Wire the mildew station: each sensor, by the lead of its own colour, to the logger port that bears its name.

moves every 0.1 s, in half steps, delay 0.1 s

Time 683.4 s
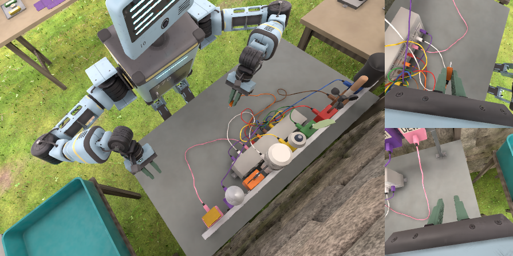C565 R434694287531587461422500437026e340658307 L513696359473587459416499554013e569660442

L485482371498418498500
L487488373498418498500
L487492373498420498500
L487494375498420498500e414472364
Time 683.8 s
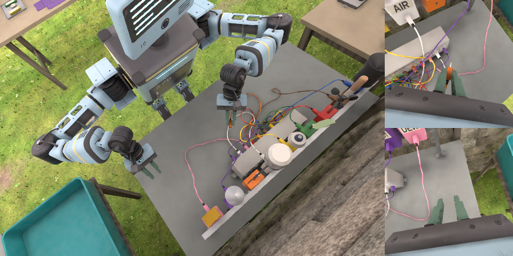C565 R434694287531587461422500437026e340658307 L509693331501587451400499497013e558654412

L489498381498424498500e403476376
L493502388498428498500e396484392
L512520398498446498500
L532540409498468498500
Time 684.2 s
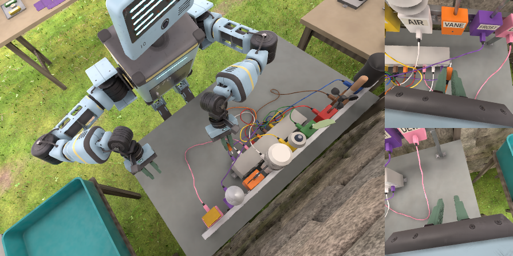C565 R434694287531587461422500437026e340658307 L507692309524587457413499450013e542650393

L543544428500484498500
L542530448
L527516471
L512508491
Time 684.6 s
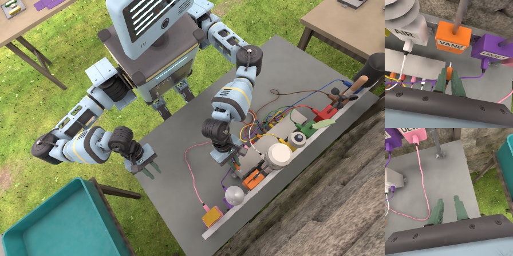C565 R434694287531587461422500437026e340658307 L513699293531587462422500437013e530655384

hold
hold
hold
hold
hold
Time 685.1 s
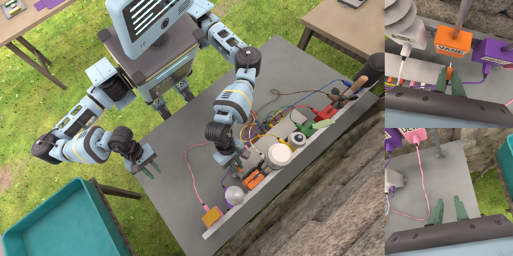C565 R434694287531587461422500437026e340658307 L515700292531587461422500437013e530656383

L514500497
L524502495
L522502493
L512502491
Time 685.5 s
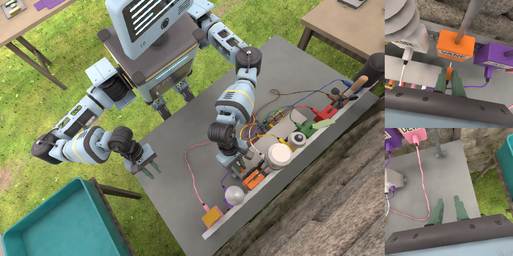C565 R434694287531587461422500437026e340658307 L519701291531587461422500437013e530656384

L506500488
L506500488
L510502488
L510502488
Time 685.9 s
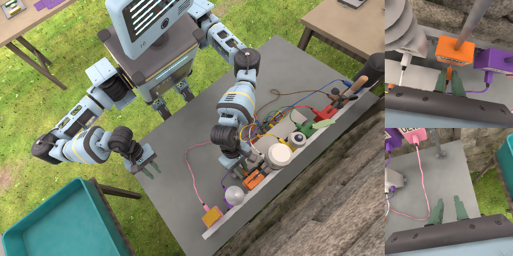C565 R434694287531587461422500437026e340658307 L520701289531587461422500437013e529656383

L508502490
hold
hold
hold
L515504485
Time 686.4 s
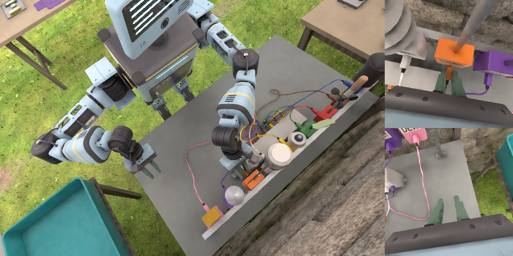C565 R434694287531587461422500437026e340658307 L520701288531587462422500437013e527657382

L521506477
L521506479
L515506485
L515506485496500498500
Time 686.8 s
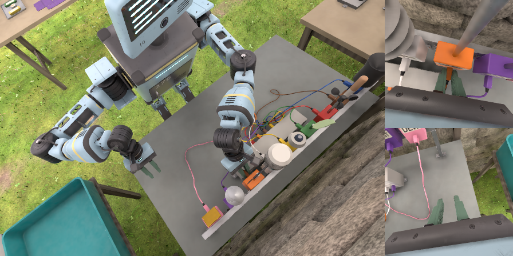C565 R434693288532587461422500437026e340658307 L521701287531587462422500438013e525657381

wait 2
L506502492e506492504
L500500500
L500498502
hold
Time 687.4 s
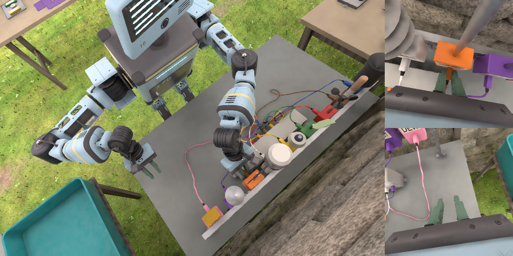C565 R434694287531587461422500437026e340658307 L521701287531587461422500437013e527656382

hold
hold
L498498502500500500513
hold
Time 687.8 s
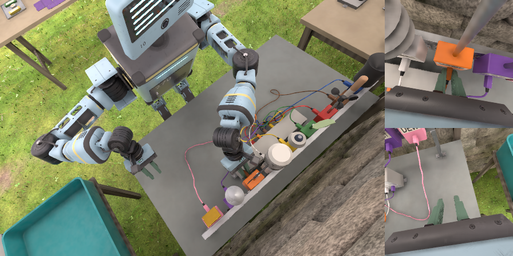C565 R434694287531587461422500437026e340658307 L521701287531587461422500438013e527656382

hold
L500500500
L498498502
L483488519
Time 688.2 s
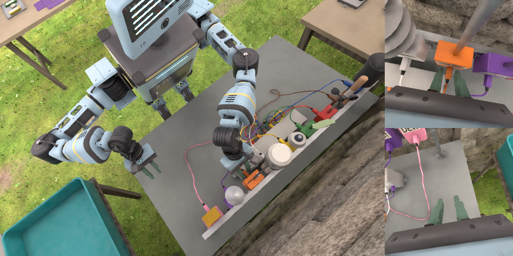C565 R434694287531587461422500437026e340658307 L521700287531587461422500438026e527656382

L466476541
L453466560
L445466574e535468529
L442468586
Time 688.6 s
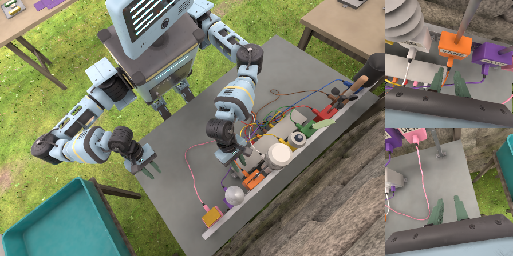C565 R434694287531587461422500437026e340658307 L514695297531586461422500438026e534651387

L444474596
L446482604
L448486606e527484527
L454490592e519486521
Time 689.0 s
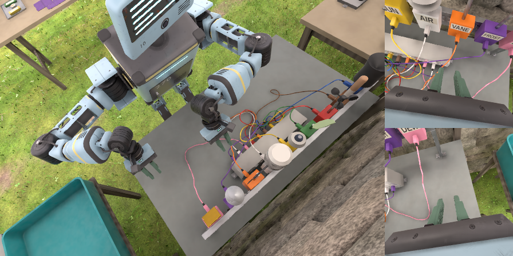C565 R434694287531587461422500437026e340658307 L502690318531586460422500438026e541647393

L465492571e511484514
L480498539e506496506
Le502498502
hold
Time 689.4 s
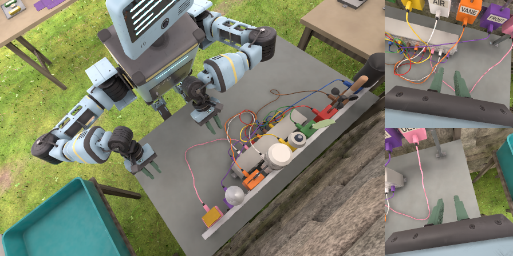C565 R434693287532587461422500437026e340658307 L496688331532586460422500438026e543645395

hold
hold
hold
hold
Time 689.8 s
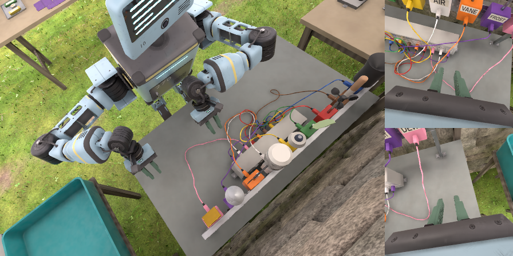C565 R434694287531587461422500437026e340658307 L496688330531587461422500438026e543645395

hold
hold
hold
hold
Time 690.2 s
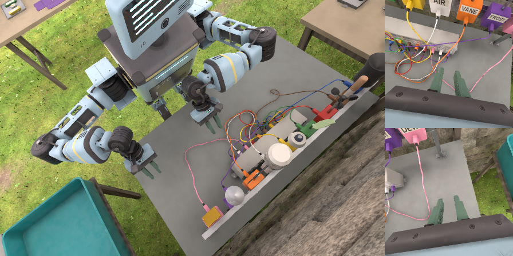C565 R434694287531587461422500437026e340658307 L496688330531587461422500438026e543645395

hold
hold
hold
hold
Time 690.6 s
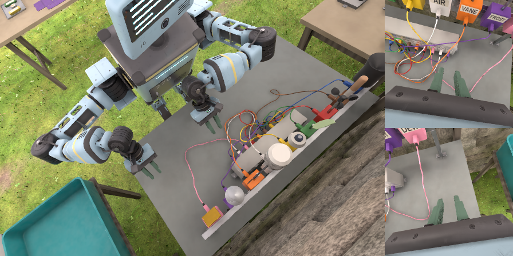C565 R434694287531587461422500437026e340658307 L496688330531587461422500438026e543645395

done
